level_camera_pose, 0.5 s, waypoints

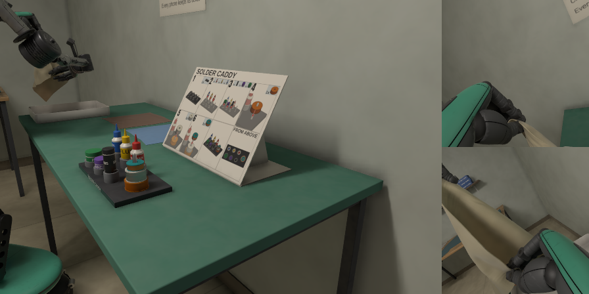R -777 116 1488, -94 33 -7, -10 -5 99, 0, tips 15 41 125, 22 49 125, 6 48 126, -13 47 121, -27 49 110. L -829 -51 1535, 39 80 45, -28 57 -77, 0, tips 15 -42 125, 22 -52 126, 4 -45 124, -12 -47 122, -27 -49 110. Base. Camera 334, 0 30 95, 100 0 0
R306529622406533493490495599000t500500500i500500500m500500500r500500500l500500500 L293487634539580545472557423000t500500500i500500500m500500500r500500500l500500500 B500500500

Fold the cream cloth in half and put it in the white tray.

R316526627415551485476489596000t505536480i497480491m498488493 L293489632530582549484555418000t505464480i496524488m501507496r500499500
